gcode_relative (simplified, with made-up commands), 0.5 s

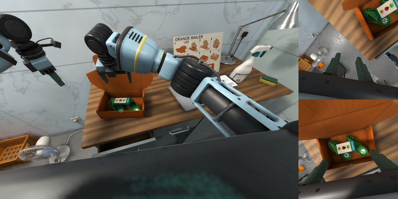R 531 89 241, 22 -3 -97, -11 -99 0, 110. L 535 355 266, 2 -1 -100, -78 -62 -1, 40. Base. Head -8 50. Camera 115 -11 566, 64 -9 -77, -14 -99 0

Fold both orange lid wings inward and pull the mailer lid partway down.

T1 G91 G1 X1.0 Y-0.2 Z-4.3 A0.1 B0.8 C0.0 S110.0
T2 G91 G1 X0.9 Y0.1 Z-4.9 A-0.1 B0.7 C0.0 S40.3
